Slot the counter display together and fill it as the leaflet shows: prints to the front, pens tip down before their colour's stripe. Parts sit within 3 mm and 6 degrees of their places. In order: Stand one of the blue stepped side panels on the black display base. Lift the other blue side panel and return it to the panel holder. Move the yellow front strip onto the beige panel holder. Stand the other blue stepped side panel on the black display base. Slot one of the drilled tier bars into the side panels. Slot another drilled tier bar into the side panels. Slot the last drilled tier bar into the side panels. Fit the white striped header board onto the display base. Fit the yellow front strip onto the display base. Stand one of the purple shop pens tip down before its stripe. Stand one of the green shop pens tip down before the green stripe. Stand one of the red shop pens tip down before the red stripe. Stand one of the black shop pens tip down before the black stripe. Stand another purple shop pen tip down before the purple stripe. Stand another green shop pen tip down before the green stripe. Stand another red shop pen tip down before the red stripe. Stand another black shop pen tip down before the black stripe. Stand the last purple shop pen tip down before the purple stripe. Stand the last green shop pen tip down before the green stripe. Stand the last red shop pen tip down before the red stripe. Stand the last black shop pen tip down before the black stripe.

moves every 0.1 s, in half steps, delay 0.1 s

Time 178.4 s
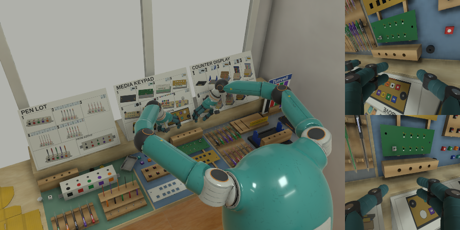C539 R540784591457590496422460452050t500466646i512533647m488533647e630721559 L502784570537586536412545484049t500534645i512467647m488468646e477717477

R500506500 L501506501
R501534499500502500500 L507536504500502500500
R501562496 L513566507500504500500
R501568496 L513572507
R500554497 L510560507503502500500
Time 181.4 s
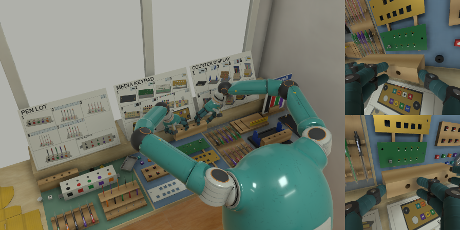C539 R543780579457590497421461453052t500463646i512533647m488533647e637714559 L512781562537586536412544486052t500537646i512467647m488468646e474712473

R553468426t500510498 L565468432e489450466
R568472443t500510498 L580472450t500490499e501458487
R580478461t500510498 L593476468e517464511
R589484484496498501500t500510498 L603484490t500490499e533470535
R593486502 L608486508t500490499e546474551
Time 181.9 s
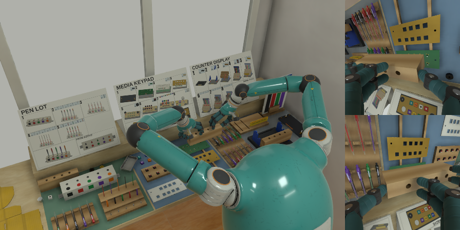C539 R563773565457590497421461453051t500465645i512533647m488533647e658705557 L531774548537586536412544485051t500536646i512467647m488468646e472700466

R593494511 L609494518500500497500t500489499e554482562
R593494516499496501500t500511499 L609492523e561484563
R593496519 L608494525e567486560
R592492521 L608490528t500489498e572488558
R592496521t500511498 L608494528e577492556
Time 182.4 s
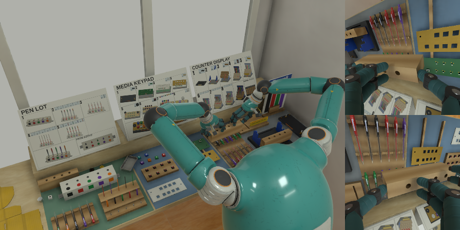C539 R590771570457590496422460452051t500465646i512533647m488533647e682704548 L559773553537586535412544485051t500535646i512467647m488468646e487694481

R592498521t500512498 L608494528t500488498
R591496522499498501500 L608494531503500497500
R591496522 L608494531
R592498524 L608494531e589506541
R591498525 L608492531
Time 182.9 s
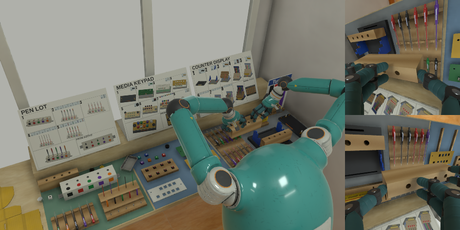C539 R617771578457590496422460452051t500465646i512533647m488533647e698702535 L585773560537586535412544484050t500535646i512467647m488468646e508694495

R591498525t500513498 L609494532
R591498525 L608496533
R591498525t500513497 L606496532t500488498e596526522
R586502524 L603500532e598530515
R571516519 L589512526e588538511
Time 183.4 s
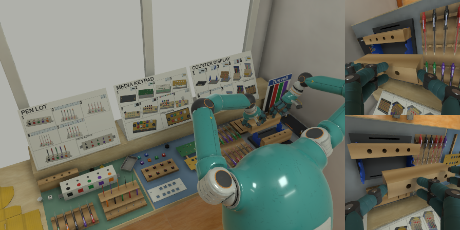C539 R643771586457590496422460452050t500466645i512533647m488533647e706701526 L612772568536586535412544484050t500535646i512467647m488468646e532699503

R552530515 L571526522
R527544507 L545540514
R506546500 L524542507
R494530497t500512498 L514526503
L510508501
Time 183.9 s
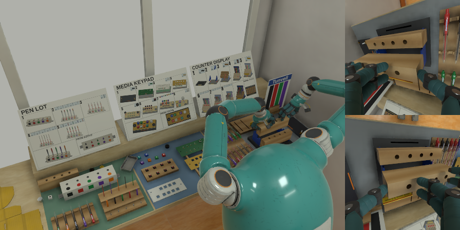C539 R655780589457590496422460452050t500466645i512533647m488533647e706702526 L624782572537586535412544484050t500535646i512467647m488468646e548710504

Lt500487497
R490500496499498501500
hold
R489500494
R490500493 L510498501t500489498
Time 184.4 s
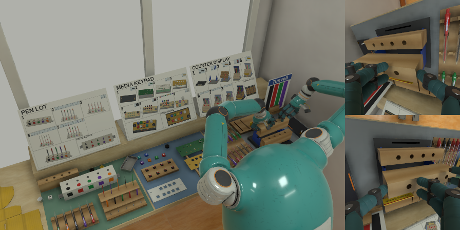C539 R655781590457590496422461452050t500466645i512533647m488533647e706703526 L624782572537586536412544484049t500533645i512467647m488468646e548710504

R496506487499498504500 L514500494500500500500
R497512483 L517504489
R496514487499498504500 L514508491501500499500
R490512493 L511510497
R489512494 L510510501
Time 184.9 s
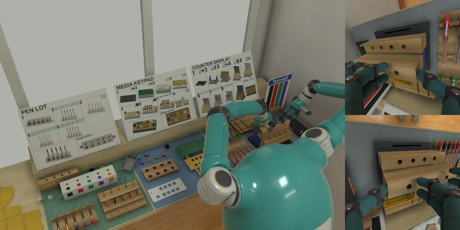C539 R656783588456590496422460452050t500466645i512533647m488533647e707702525 L625784570535587536411543483049t500533645i512467647m488468646e549710504

R490512496 L508510503
Lt500490499
R489502494
hold
Rt500512499
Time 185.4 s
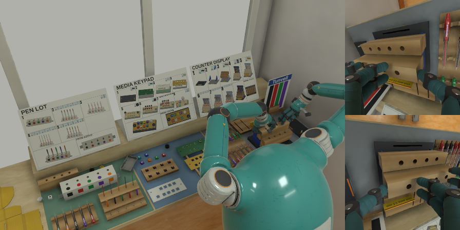C539 R656785588456590496422460452050t500466645i512533647m488533647e707703526 L625786570535587536411543483050t500535646i512467647m488468646e550712504

R490502496
R490506496499496504500 L508502500501500499500
R490510496t500513498 L508508500
R490510496 L510508501
R489510497 L510508501t500488498
R489510497 L508508500
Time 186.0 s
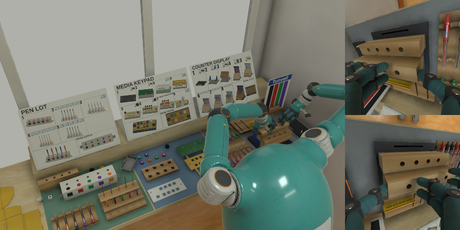C539 R656787588456589495423459451050t500466646i512533647m488533647e706704526 L625788570534587536411542483050t500535646i512467647m488468646e550712504

R489510494 L508508503
R489510494t500512497 L508508503
R489508494 L508506503
R489506494
Lt500488498
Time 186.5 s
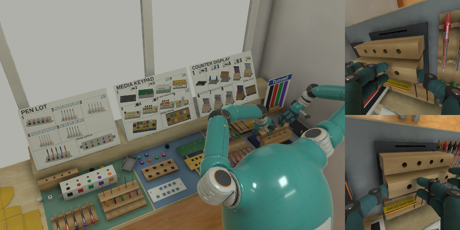C539 R656789588456589496423459451049t500467645i512533647m488533647e706704527 L625790570534587536411542483050t500534645i512467647m488468646e550714504

hold
hold
R496502499t500510498 L503500497t500489498e500492500
R501500501 L497498494
R506498503 L491496494
R510492504t500506499 L490490493t500493499
